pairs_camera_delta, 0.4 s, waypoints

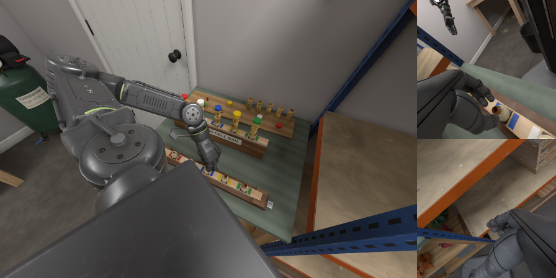R 367 465 260, -63 -20 75, 74 15 66, 81, tips 13 -10 103, 18 89 104, 3 90 105, -11 90 102, -24 88 86. L -5 95 577, 0 61 79, -60 -64 48, 20, tips 13 -23 104, 20 -56 106, 6 -56 105, -8 -34 54, -18 -32 49. Base. Head 53 53. Camera 593, 0 -61 -80

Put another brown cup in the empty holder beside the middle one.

R: position x=+0 y=+0 z=+0 | L: position x=+0 y=-133 z=-54 rotation rx=+0.3 ry=-14.6 rz=-19.3 grip=+1 thumb thumb_x=+0 thumb_y=+1 thumb_z=+0 index index_x=+0 index_y=+0 index_z=+0 middle middle_x=+0 middle_y=+0 middle_z=+0 ring ring_x=+0 ring_y=+1 ring_z=+1 little little_x=+0 little_y=+0 little_z=+1 | base forward=+0 left=+0 turn_left=+0.0
